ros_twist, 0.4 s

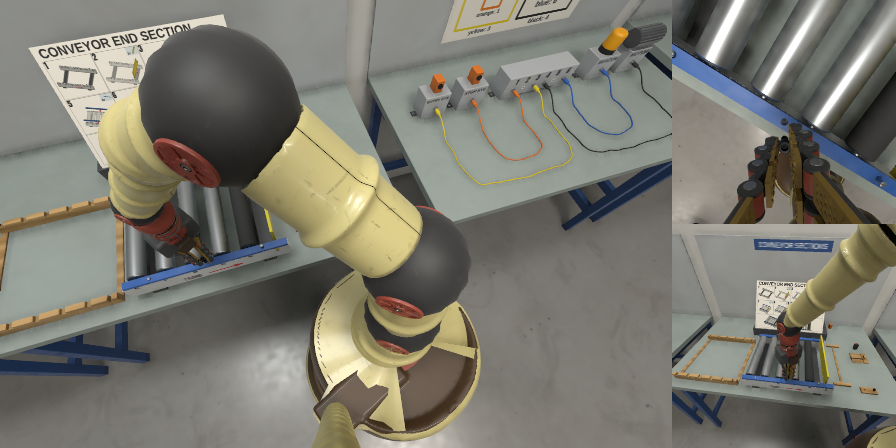R 455 247 148, -1 -1 -100, 23 -97 1, 10. Base. Camera 26 157 904, 34 -28 -90, -62 -78 1

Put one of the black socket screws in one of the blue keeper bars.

twist: {linear: {x: -0.002, y: 0.000, z: -0.032}, angular: {x: 0.00, y: -0.02, z: 0.01}}
gripper: {position: 0.000}
cmd_vel: {linear: {x: 0.000, y: 0.000}, angular: {z: 0.000}}
